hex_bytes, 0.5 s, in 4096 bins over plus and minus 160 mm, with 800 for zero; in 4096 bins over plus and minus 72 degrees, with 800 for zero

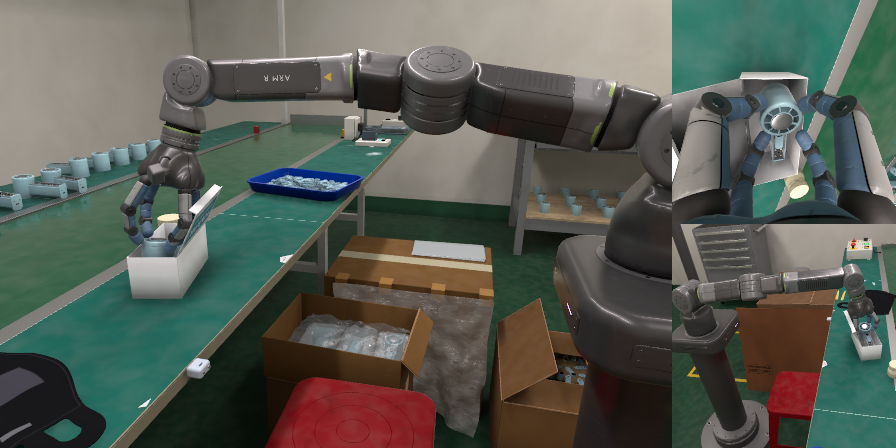R -288 274 760, -28 95 -12, -72 -12 69, 54, tips 0 -37 146, 33 0 146, 0 33 146, -35 -1 146. Camera 1111, 0 32 95, 100 0 0

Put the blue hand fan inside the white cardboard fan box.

82080F78F8008008009C98008008008358007FD80082D7FC7E380D7FD
